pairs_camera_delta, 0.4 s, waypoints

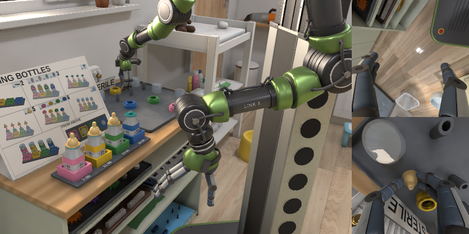R -256 -160 1704, -5 91 41, 51 38 -77, 25, tips 0 -22 146, 12 20 148, -12 20 146. L 24 204 874, -34 87 34, 92 25 29, 126, tips 0 75 145, 12 -74 147, -12 -74 147. Base. Camera 592, 5 -91 -41

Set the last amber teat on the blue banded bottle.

R: position x=+0 y=+0 z=+0 grip=-2 thumb thumb_x=+0 thumb_y=+1 thumb_z=-1 index index_x=+0 index_y=-2 index_z=-1 middle middle_x=+0 middle_y=-4 middle_z=+0 | base forward=+0 left=+0 turn_left=+0.0
